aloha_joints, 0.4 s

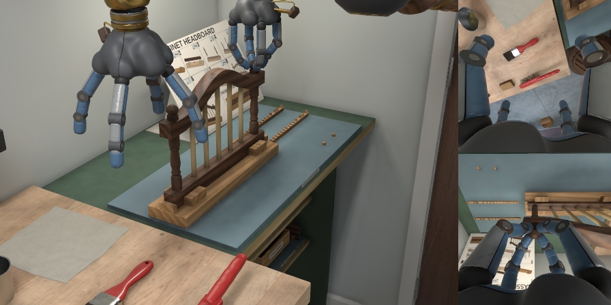R joints -55 96 95 111 87 83 99, 640 -217 285, 0 0 -100, 91 42 0, 19, tips 0 -18 178, 19 0 178, 0 20 178, -20 0 178. L joints 54 102 -96 88 -78 85 -57, 746 382 348, 0 0 -100, 0 -100 0, 195, tips 0 110 179, 110 0 179, 0 -110 179, -110 0 179. Torso joints 453. Base. Camera 399 1294 777, 18 -88 -44, -98 -20 -1
[0.936, 1.784, -1.667, 1.532, -1.355, 1.484, -0.995, 1.00, 0.000, 0.110, 0.179, 0.110, 0.000, 0.179, 0.000, -0.110, 0.179, -0.110, 0.000, 0.179, -0.954, 1.672, 1.651, 1.946, 1.512, 1.457, 1.726, 0.10, 0.000, -0.018, 0.178, 0.019, 0.000, 0.178, 0.000, 0.020, 0.178, -0.020, 0.000, 0.178, 0.453, 0.000, 0.000, 0.000]

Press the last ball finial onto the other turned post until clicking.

[0.941, 1.786, -1.665, 1.538, -1.354, 1.483, -0.993, 1.00, 0.000, 0.110, 0.179, 0.110, 0.000, 0.179, 0.000, -0.110, 0.179, -0.110, 0.000, 0.179, -0.958, 1.682, 1.638, 1.950, 1.497, 1.465, 1.726, 0.02, 0.000, 0.001, 0.167, -0.009, 0.000, 0.160, 0.000, -0.008, 0.161, 0.008, 0.000, 0.161, 0.453, 0.000, 0.000, 0.000]
